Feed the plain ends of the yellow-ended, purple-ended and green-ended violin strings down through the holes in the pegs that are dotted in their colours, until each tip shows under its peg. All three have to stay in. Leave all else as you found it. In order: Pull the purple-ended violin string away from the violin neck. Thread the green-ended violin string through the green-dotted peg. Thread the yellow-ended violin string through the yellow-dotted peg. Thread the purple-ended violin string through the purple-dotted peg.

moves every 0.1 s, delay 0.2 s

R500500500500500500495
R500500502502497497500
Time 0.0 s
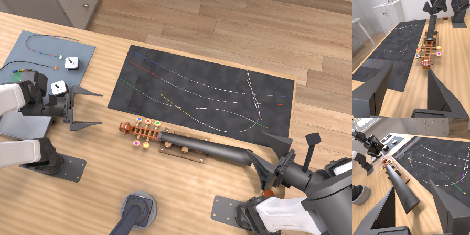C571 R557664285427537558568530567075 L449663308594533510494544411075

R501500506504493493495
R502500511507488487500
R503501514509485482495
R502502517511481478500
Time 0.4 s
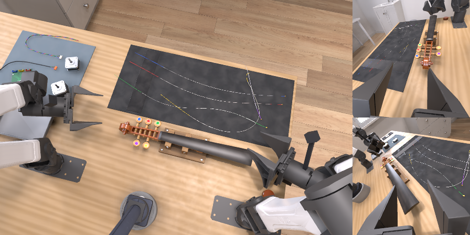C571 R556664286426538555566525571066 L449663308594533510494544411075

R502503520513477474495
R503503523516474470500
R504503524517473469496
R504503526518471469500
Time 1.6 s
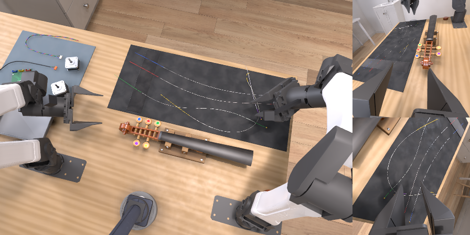C571 R559667313454584529455450574038 L449664308594533510494544411075

R506509534521472473500
R507509535522472472500
R506509535523473472497
R505511532522475474500
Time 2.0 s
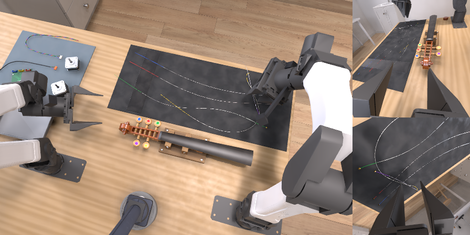C571 R561670325473588539417458536038 L449663308594533510494544411075

R503511528520478476500
R502510531516481479500
R502511536511485482500
R503514537503491487500
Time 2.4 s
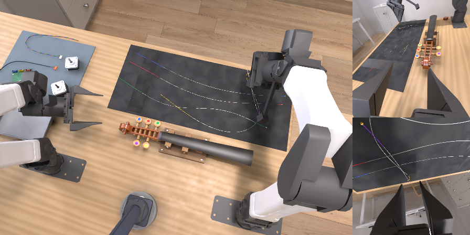C571 R562675337486581556401484498035 L449664308594533510494544411075

R503517537496496492500
R503514532493499495500
R502511524493500497500
R501508514494501498500
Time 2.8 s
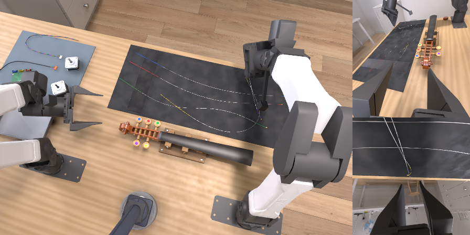C571 R563680351491581558401499487035 L449664308594533510494544411075

R500506507
hold
hold
R500504500498500500496
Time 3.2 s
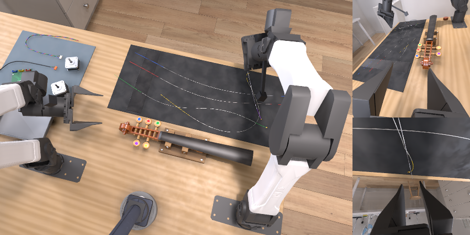C571 R564682356493584554401500488035 L449664308594533510494544411075

R498508502498501500500
R495512504497503501495
R495512506497504501500
R496510507498503501496
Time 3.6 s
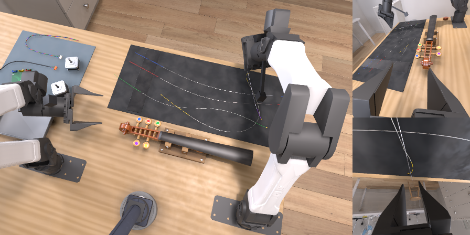C571 R563683356493585552401499488026 L449663308594533510494544411075

R498510505499502500500
R499511503
R500511503
R499513502
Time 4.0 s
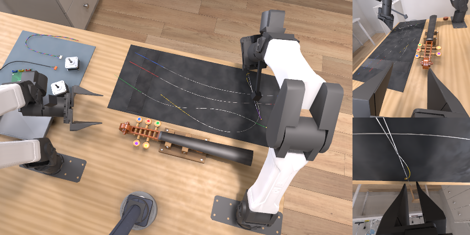C571 R562687357493586551400497492022 L449663308594533510494544411075

R499515500
R499516498
hold
R499516498
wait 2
R499516498498501500478
hold
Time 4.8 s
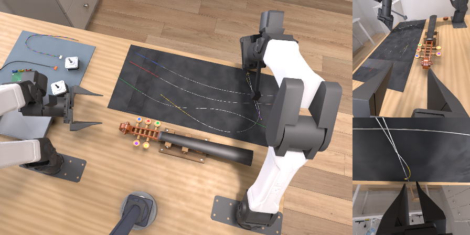C571 R562687359494585552400498491022 L449664308594533510494544411075

hold
hold
hold
hold
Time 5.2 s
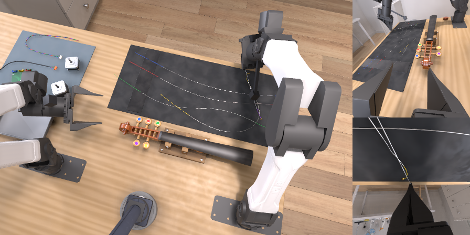C571 R561687359492585552400496491000 L449664308594533510494544411075

hold
hold
hold
hold
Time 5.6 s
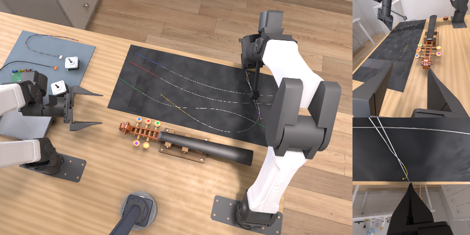C571 R561687359492585553400496491000 L449664308594533510494544411075

hold
hold
hold
hold
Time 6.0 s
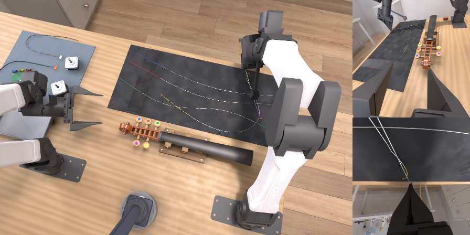C571 R561687359492585553400496491000 L449664308594533510494544411075

hold
hold
hold
hold
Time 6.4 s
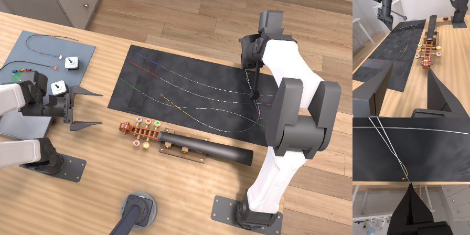C571 R561687359492585553400496491000 L449664308594533510494544411075

hold
hold
hold
hold
